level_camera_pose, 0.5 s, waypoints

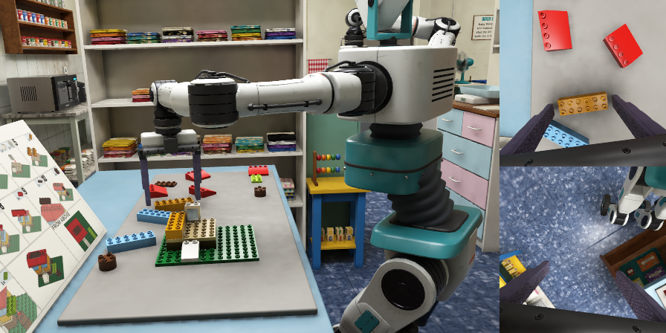R 368 141 1573, 0 100 0, -62 0 -78, 128. L -202 338 1033, 0 100 0, 96 0 28, 112. Base. Camera 1222, -1 25 97, 100 3 0
R592535643500600500438500422128 L449585508500600500596500528112 B500500500

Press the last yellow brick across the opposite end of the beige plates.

L449587508500600500596500528112
